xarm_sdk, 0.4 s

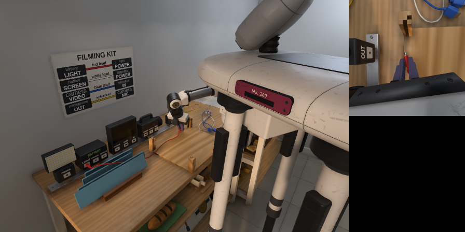R 662 20 39, 26 -34 -91, -80 -60 0, 10. Base. Camera -280 520 606, 82 -40 -42, -43 -90 1
arm.set_servo_cartesian([662.5, 19.5, 39.2, -179.9, -25.0, -53.1])
arm.set_gripper_position(77)
base.move(0.0, 0.0, 0.0)

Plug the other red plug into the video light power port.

arm.set_gripper_position(1)
base.move(-0.1, 0.0, 0.0)
